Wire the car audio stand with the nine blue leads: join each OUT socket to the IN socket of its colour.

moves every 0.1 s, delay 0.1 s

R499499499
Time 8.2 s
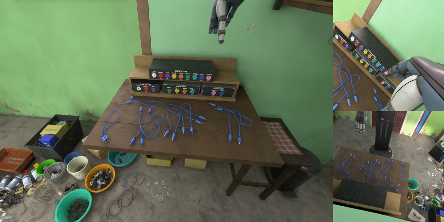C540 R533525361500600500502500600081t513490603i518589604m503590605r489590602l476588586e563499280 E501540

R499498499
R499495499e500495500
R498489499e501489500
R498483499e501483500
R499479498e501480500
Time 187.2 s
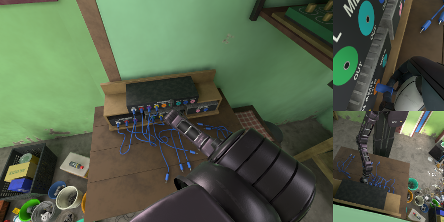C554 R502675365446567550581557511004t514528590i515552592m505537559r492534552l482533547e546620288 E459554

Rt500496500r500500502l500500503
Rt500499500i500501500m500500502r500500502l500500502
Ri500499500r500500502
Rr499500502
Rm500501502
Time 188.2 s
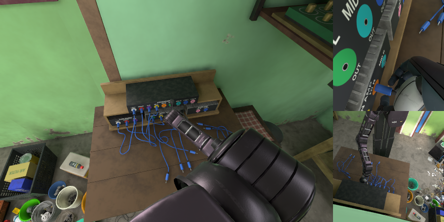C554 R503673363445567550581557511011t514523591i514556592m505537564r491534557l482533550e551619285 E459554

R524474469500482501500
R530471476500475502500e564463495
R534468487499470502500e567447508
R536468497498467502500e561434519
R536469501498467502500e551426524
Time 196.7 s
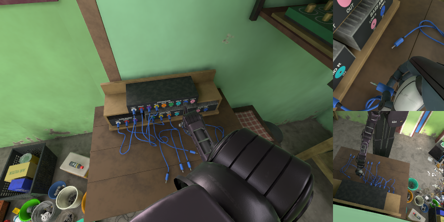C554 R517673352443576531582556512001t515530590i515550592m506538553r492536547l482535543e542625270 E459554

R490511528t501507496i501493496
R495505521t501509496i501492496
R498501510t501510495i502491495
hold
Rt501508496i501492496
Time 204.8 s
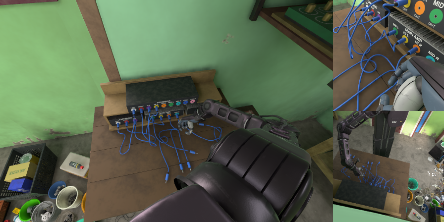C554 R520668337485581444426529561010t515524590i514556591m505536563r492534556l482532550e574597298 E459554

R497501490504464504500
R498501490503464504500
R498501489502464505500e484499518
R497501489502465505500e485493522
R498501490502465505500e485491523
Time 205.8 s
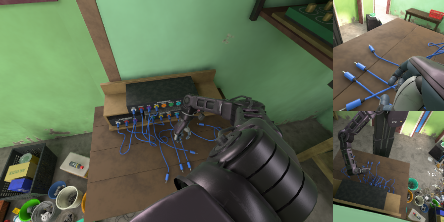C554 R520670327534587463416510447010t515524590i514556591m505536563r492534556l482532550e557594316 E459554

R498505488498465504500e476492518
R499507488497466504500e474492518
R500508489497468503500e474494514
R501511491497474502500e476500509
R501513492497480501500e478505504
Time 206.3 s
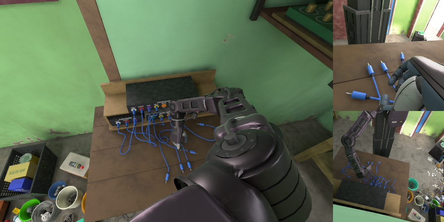C554 R521674323543588482457502410010t515524590i514556591m505536563r492534556l482532550e545591323 E459554

R500512494498487501500e483507501
hold
R500502499
R500500499500500500500
hold
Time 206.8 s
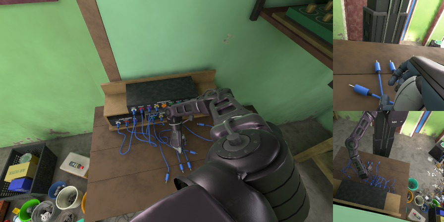C554 R521678322544588485468500405010t515524590i514556591m505536563r492534556l482532550e541592324 E459554

R501500498
R509501496501499502500
R518502493501498504500e516491502
R523505492502498504500e516489502
R521508492501498504500e512492501
R513512495e502501498
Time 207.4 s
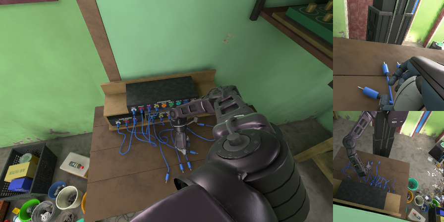C554 R528679320541591488470500405010t515524590i514556591m505536563r492534556l482532550e547589324 E459554

R505514498
R500514499
R499511499501500500500
R499506499
hold
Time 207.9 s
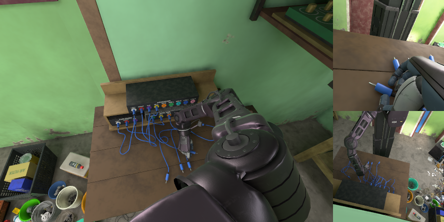C554 R530686319539591488471500404010t515524590i514556591m505536563r492534556l482532550e544593322 E459554

R500500499
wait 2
Rt500504500i501496500
hold
Ri501496500
Rt500502500i500496500m501500500
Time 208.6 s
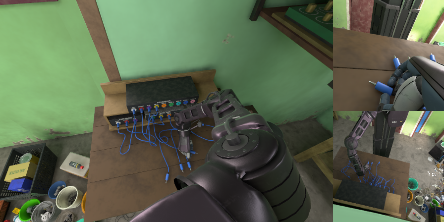C554 R530686319539591489471500404005t515527590i515553591m505536563r492534556l482532550e544593322 E459554

Ri500496500
Rt499497500i500496500
Rt500500499i500498499m500500499
Rt500506497i501495497m500500498r500500498l500501499
Rt501512494i502491494m500500497l500500498
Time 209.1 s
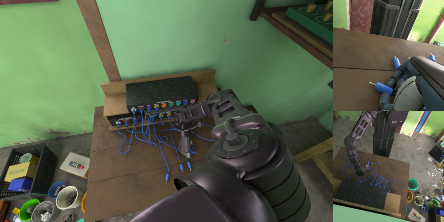C554 R530686319539591489471500404004t515526590i515549591m506536562r492534555l482532550e544593322 E459554

Rt501508497i501494497m500500497r500500497
Rt501505499i501496499m500500497l501500498
R499499499m500500497r500500498l501501498
Ri501495498r500500498
Ri500494497m500500497r500500498l500500498
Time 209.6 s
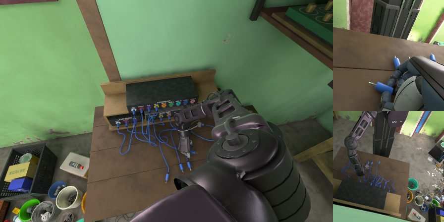C554 R530686319539591489471500404002t515529590i516549591m506537558r492534552l483533546e544593322 E459554

hold
Rt501506498m500500497r500500498l500500498
hold
hold
R499495500500501500500m500501499r500501498l500501499
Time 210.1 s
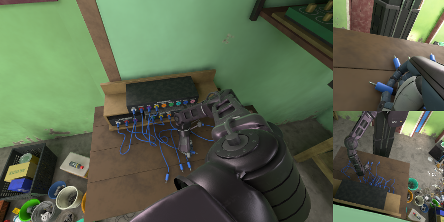C554 R530686319539591489471500404001t515529590i515548591m506537554r492534549l482533544e544593322 E459554

R499488500501504500500
R497481502502511500500
R495478503504519499500
R493479505505526498500
R492481506506531496500r499501499l500501499
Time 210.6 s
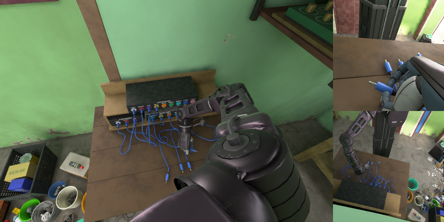C554 R528678320537591484449506414002t515529590i515548591m506537553r492535548l482534543e553585324 E459554

R491484507506533496500i501493497
R490487507505534495500i501494498
R491489507505534495500i501494497r500501500
R491490507504534494500e514485499
R491491507504534494500e512485500
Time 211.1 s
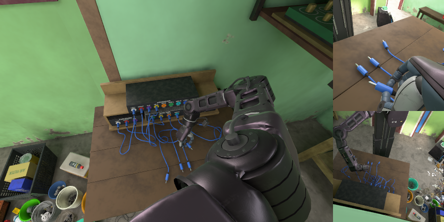C554 R524671324532590471411518458002t515528590i515548592m506537553r491536547l482535542e562578323 E459554

R491492508503534493500
R491492507502534493500t501507497i502493496
R491492507501533493500t501509496i502491495
R491493507500534492500t501510495i502490494
R491493507499534492500t501511495i501489494
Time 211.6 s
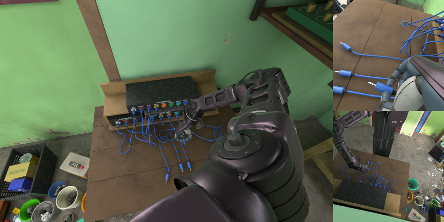C554 R519667328522588457406531515002t515529590i517548591m506537553r491536547l482535542e567571322 E459554

R492493507498534493500t502512494i501488493
R492492507497534494500t502513493i500488492
R492492507496534494500
R491493507496534494500
R491493506495534494500
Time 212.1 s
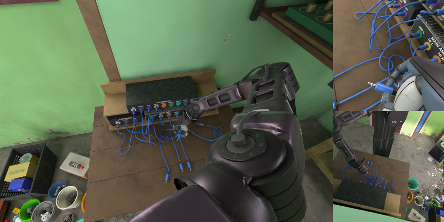C554 R515663332503583445434543562001t514529590i516548591m506537553r491536547l482535542e569567322 E459554

R492493506494534495500
R492493506494534495500
R492493507493535496500e500495501
R492492506493535497500
R493493506493535498500
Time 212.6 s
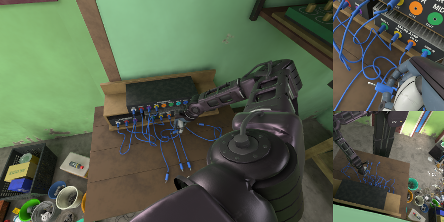C554 R510660335474578442482555582001t514529590i516548591m506537553r491536547l482535542e569566322 E459554

R493493505492534499500
R493493505492534500500
R492493504492535501500t503511495i501490494
R492493504493535502500t504512494i502489493
R492493505493535503500t503508497i500492496m500500499
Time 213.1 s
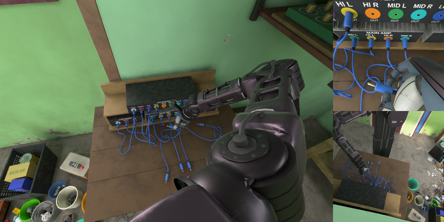C554 R505656339442570458529566570001t515529590i518547591m506537553r491536547l482535542e570565321 E459554

R492493505493534504500t502506498i498494497
R491494506494534505500i500495498
R491494507495534505500i500495497
R492495506496529504500
R494496505497521504500
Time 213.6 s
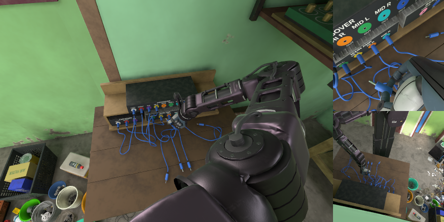C554 R501653343423562488554574540002t516528590i515548592m506537552r491536547l482535542e571566321 E459554

R495497505498514503500
R495498504498512502500
R494498503499511502500e502511495
R494498503499511503500e507520488
R494499506499513503500e509531481
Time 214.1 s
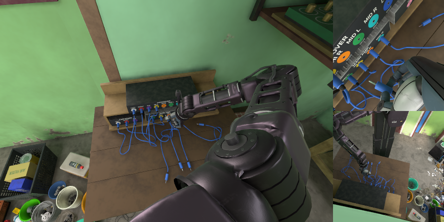C554 R498652346419558507558578522002t516529590i515548592m506537552r491536547l482535542e572571319 E459554

R494498512499516503500e506537478
R493498515499518503500e502541476
R494499518500516503500i501493496e496537480
R494500520500511503500t501508496i502492495e492529487
R495500516501506502500t501506497i501493497e492518494
